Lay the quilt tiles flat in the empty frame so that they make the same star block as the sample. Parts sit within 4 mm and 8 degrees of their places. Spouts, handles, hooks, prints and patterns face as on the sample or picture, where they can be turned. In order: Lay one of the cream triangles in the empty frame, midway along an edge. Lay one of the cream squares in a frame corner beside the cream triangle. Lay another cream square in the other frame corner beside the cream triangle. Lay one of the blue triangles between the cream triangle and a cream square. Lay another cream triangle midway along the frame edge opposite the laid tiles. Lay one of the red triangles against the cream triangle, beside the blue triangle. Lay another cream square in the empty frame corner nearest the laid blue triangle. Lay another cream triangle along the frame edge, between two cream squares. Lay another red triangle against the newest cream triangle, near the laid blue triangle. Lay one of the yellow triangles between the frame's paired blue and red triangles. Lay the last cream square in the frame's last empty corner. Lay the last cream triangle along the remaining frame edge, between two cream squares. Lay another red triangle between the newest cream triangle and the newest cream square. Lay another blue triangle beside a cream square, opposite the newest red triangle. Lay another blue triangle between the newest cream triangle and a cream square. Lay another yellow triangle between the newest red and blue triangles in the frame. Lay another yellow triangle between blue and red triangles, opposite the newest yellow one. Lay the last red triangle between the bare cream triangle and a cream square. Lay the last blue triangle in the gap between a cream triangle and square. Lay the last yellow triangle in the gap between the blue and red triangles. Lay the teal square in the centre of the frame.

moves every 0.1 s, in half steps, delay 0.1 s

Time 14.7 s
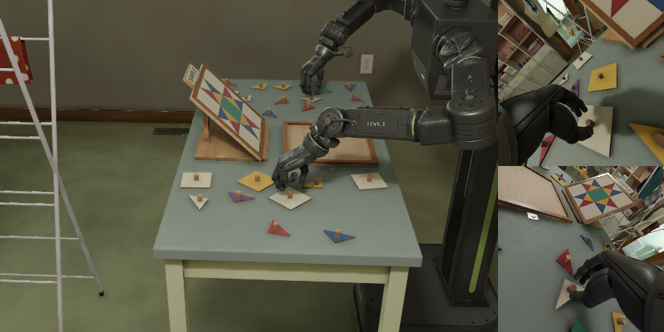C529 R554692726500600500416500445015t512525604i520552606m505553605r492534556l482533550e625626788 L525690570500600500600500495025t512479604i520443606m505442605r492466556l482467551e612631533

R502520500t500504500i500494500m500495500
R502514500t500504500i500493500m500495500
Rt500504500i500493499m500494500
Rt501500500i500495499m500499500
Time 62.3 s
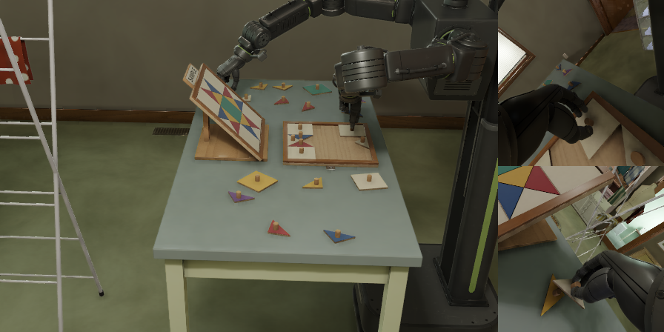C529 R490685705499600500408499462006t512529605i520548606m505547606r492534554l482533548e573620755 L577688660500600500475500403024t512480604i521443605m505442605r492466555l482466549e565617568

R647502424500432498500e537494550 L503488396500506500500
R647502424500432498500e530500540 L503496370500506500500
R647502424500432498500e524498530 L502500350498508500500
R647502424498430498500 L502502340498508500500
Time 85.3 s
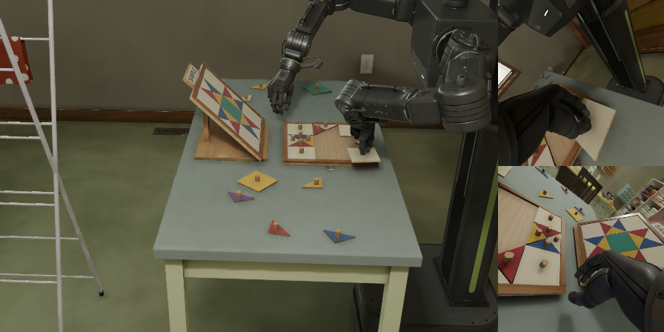C529 R524686682501600500430500428024t513521605i520558605m505558605r492534555l482533550e578619761 L575685609500600499454500411007t513471604i520453605m505451605r492466553l482466548e605622535

R424502643500598502500e530506536 L499500546500508502500
R426502643502598502500e520502522 L497500546500508500500
R426502641502598502500 L496502544500508500500
R431500633502594500500 L498502542
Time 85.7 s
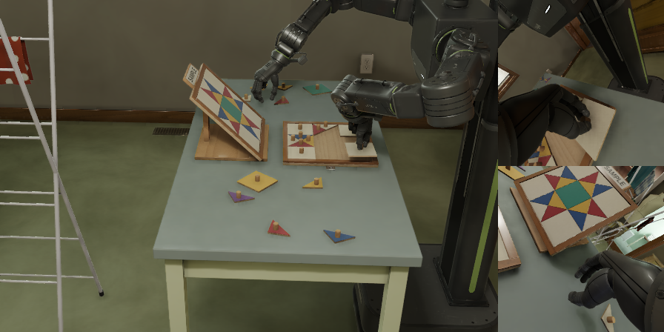C529 R512686704500600499404500473024t513521605i520558605m505558605r492534555l482533550e582620766 L574685616500600500450500414007t513471604i520453605m505451605r492466553l482466548e597621538

R437500621502588500500 L498502538502506500500
R449508599502574500500 L500508532502506500500
R461516576502560500500 L500516524
R475522550502540500500 L500524516
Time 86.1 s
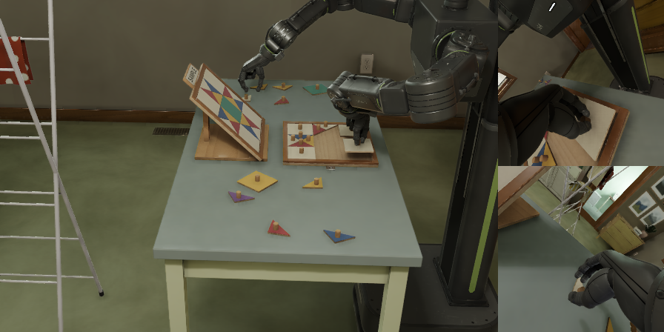C529 R502686723500600499402501519024t513521605i520558605m505558605r492534555l482533550e581621765 L574685622500600500447500415007t513471604i520453605m505451605r492466553l482466548e591621542

R484524530502524500500 L500528510500502502500
R494520514502512502500 L502526504
R498516506 L502518502
hold
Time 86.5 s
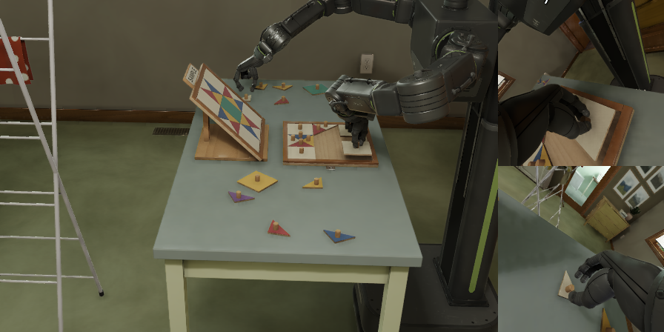C529 R499690728500600500405500532024t513521605i520558605m505558605r492534555l482533550e580623764 L574689624500600500446500416007t513471604i520453605m505451605r492466553l482466548e589622543

L502506500
hold
hold
hold
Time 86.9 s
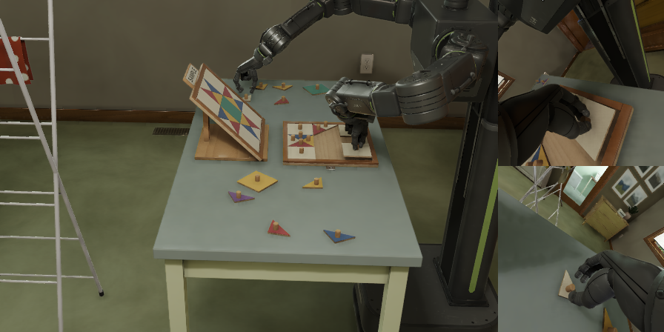C529 R499691728500600500406500533024t513521605i520558605m505558605r492534555l482533550e580624764 L574690624499600500446500416007t513471604i520453605m505451605r492466553l482466548e589623543

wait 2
R502510500t500506500i500495500m500496500 L502506500500498500500
R502518498 L502510500
R502524498t500506500i500495500m500496500 L500514500
R500524500t500506500i500495500m500496501 L500516500
R502518500t500506500i500495500m500496501 L504514498
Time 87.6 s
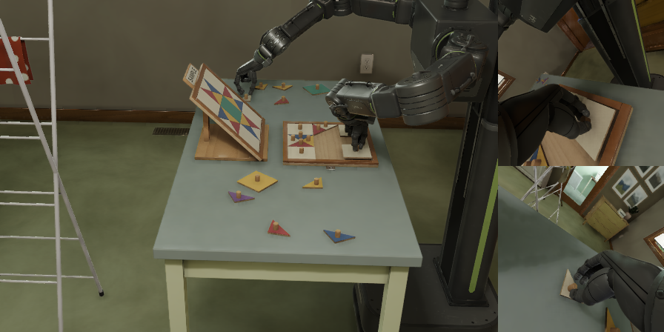C529 R499693728500600500405500533014t513527605i520553605m505554605r492534555l482533550e580625764 L574691624499600500446500416007t513471604i520453605m505451605r492466553l482466548e589623543

R502512500t500506500i500495500m500495500 L508510496
R502506500t500506500i500494500m500494500 L510506496
Rt500503499i500499499m500498499 L510506496
Rt500504498i500499499r500500499l501500499
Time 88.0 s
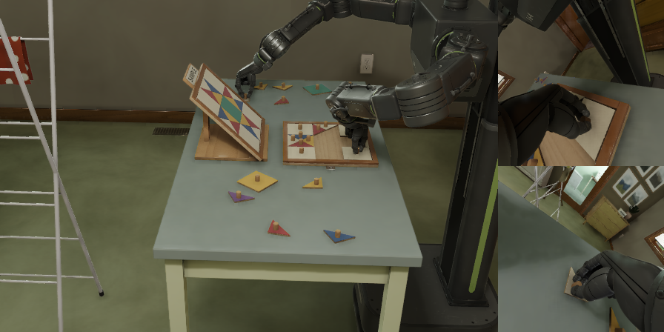C529 R499695728500600500406500533005t513531606i520548606m505550606r492534555l482533550e579626763 L574693623499600500446500416007t513471604i520453605m505451605r492466554l482466548e589624543

Rl501501498 L504506498
Rr500500498
hold
hold
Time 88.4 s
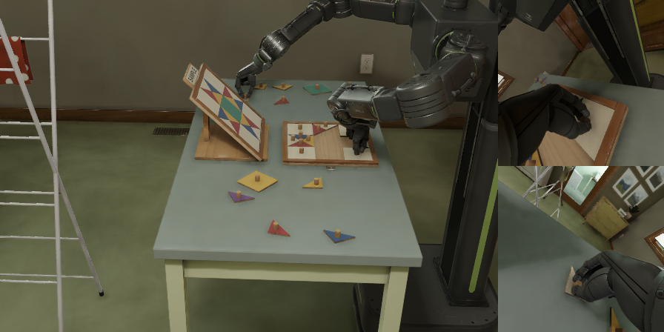C529 R499695728500600500406500533005t513531605i520549605m505550606r492534553l483533548e579626763 L575693623499600500446500416006t513471604i520454605m505451605r492466553l482466548e590624542

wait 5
R502498500 L502504498t501499500
R502492500 Lt499500500i500499500m500501500
R502476500 Lt500501500m500499500
R504462498500498500500 Lt500502500i500498500m500498500
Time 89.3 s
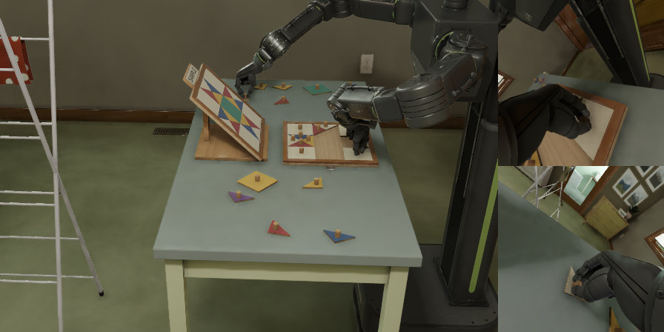C529 R499694728500600500405500533005t513532605i520549605m505550606r492534553l483533548e579626763 L575693623499600500446500416007t513472604i520453605m505451605r492466553l482466548e590624542

R510450484500490500500 L502500500t500503500i500497500m500497500
R520448466500480500500 L502494500t500504500i500497500m500497500
R533460442500464500500e508476508 L502480500t500507500i500491500m500493500r500500501l500500501
R545476419500450500500e506482506 L500466498500498500500t500505500
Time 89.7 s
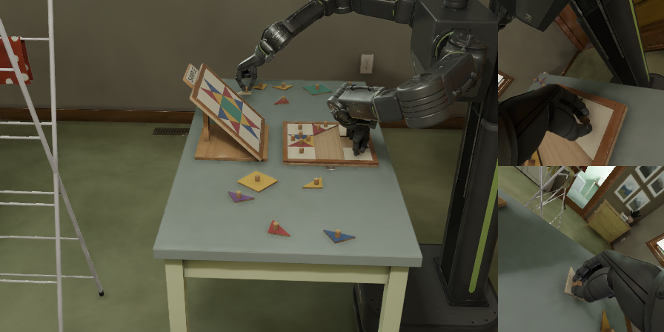C529 R501686724500600500403500524005t513532605i520549605m505550606r492534553l483533548e581622765 L575692623499600500446500416016t512476604i520449605m505447605r492466554l482466548e590624542

R557490399500436500500e504486504 L492460484500492500500i500493500r500500502
R565498385498426500500e498488496 L480462466500486500500
R569500375498420498500e492490490 L461476442500476500500l500501501
R573502371498418498500 L445488419500466500500
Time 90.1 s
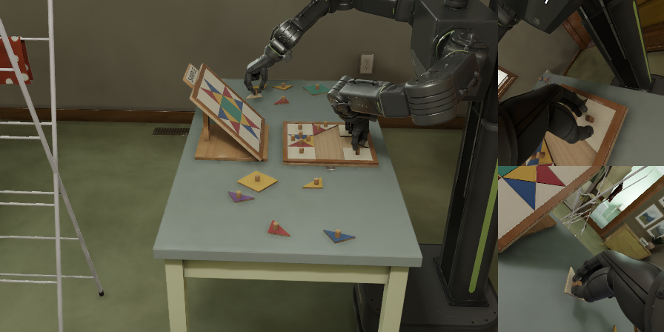C529 R510685707500600500401500487005t513532605i520549605m505550606r492534553l483533548e581620765 L572687618499600500452500412025t512479604i520442605m505442605r492466555l482467549e595622539

R573500369500418500500 L431496397500456500500
R573502367500418500500 L423500383500450500500
R573500369498416500500 L417502373498446500500
R573500369498416500500e461486446 L413502369498444500500
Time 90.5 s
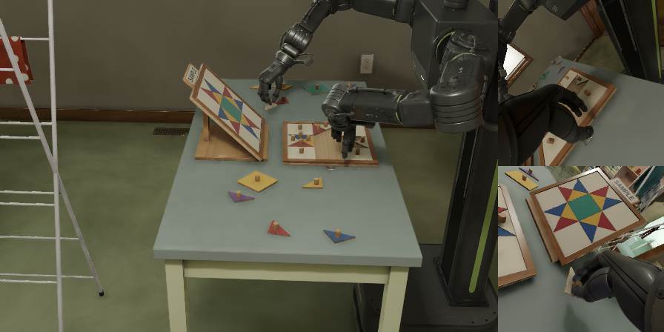C529 R521684686500600501416500446005t513532605i520549605m505550606r492534553l483533548e577620761 L560686601500600501476501403025t512479604i520442605m505442605r492466556l482467550e607624534

R571500369498416500500 L411502369498444500500
R571502369498418500500 L411502369498444500500e520500492
R573502369498418498500 L413502367498444502500e508496496
R573502369498416500500 L413502367498444502500e496496498
